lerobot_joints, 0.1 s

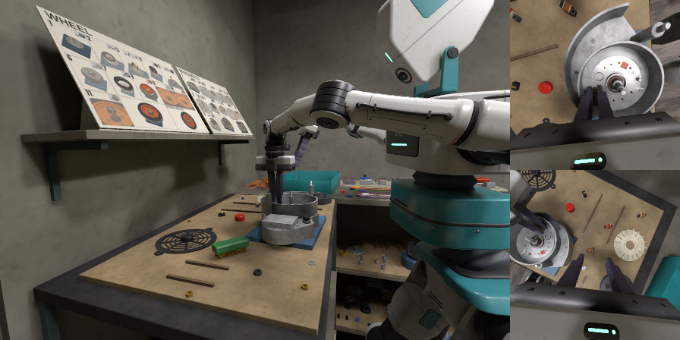R joints 125 75 -98 121 -82 90 -142, 428 -321 1063, 37 5 -93, 14 -99 0, 54. L joints 106 -12 -108 54 -65 83 136, 493 -101 940, 0 0 -100, -96 28 0, 12. Torso joints 328. Base. Camera 413 709 1153, 18 -98 -11, -98 -18 -3
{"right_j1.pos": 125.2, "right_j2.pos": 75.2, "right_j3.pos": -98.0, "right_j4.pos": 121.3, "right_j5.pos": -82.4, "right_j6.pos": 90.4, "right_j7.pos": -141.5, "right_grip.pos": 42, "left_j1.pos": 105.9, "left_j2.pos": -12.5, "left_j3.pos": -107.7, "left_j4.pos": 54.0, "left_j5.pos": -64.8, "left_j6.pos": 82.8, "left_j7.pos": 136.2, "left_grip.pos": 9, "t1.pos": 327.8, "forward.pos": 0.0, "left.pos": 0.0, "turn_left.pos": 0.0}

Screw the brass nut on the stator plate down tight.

{"right_j1.pos": 125.1, "right_j2.pos": 75.2, "right_j3.pos": -98.0, "right_j4.pos": 121.3, "right_j5.pos": -82.5, "right_j6.pos": 90.4, "right_j7.pos": -141.6, "right_grip.pos": 42, "left_j1.pos": 105.6, "left_j2.pos": -12.7, "left_j3.pos": -107.5, "left_j4.pos": 53.5, "left_j5.pos": -65.0, "left_j6.pos": 83.0, "left_j7.pos": 133.6, "left_grip.pos": 0, "t1.pos": 327.7, "forward.pos": 0.0, "left.pos": 0.0, "turn_left.pos": 0.0}
